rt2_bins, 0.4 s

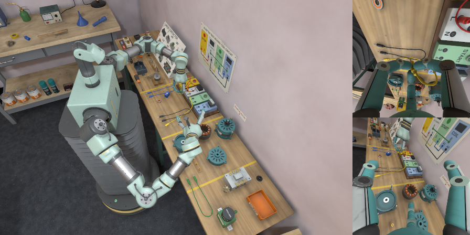R 503 -85 302, 15 93 -34, 97 -20 -11, 142, tips 0 -82 147, 71 41 147, -71 41 147. L 462 290 148, -5 -23 -97, 60 77 -21, 8, tips 0 14 132, 7 -4 138, -12 -7 132. Base. Camera 371 -786 1220, 4 62 -78, 100 -7 0

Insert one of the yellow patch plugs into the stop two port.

0 128 128 128 128 128 128 0 128 128 128 128 128 128 128 128 128 152 208 121 147 85 70 255 128 128 128 128 128 128 128 128 128 128 128 128
